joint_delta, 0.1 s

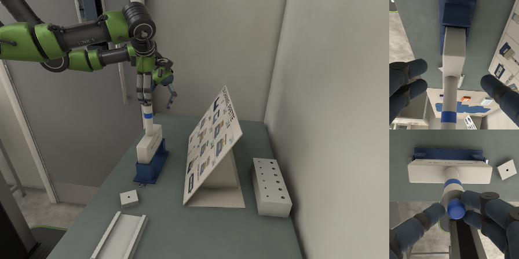R joints -31 45 56 34 -87 117, 612 160 277, -3 -7 -100, 13 -99 6, 17, tips 0 -18 145, 12 16 146, -12 17 147. L joints 23 18 81 44 -71 166, 612 286 205, 1 -57 -82, 100 -1 1, 55, tips 0 37 145, 12 -36 147, -12 -36 147. Torso joints 826. Base. Camera 862 -497 533, -12 87 -47, 99 14 2

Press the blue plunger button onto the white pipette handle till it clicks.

R500500500500500500538t500478501i500523500m500522500 L500500500500500500501t500501500i500500500m500500500 B500500500
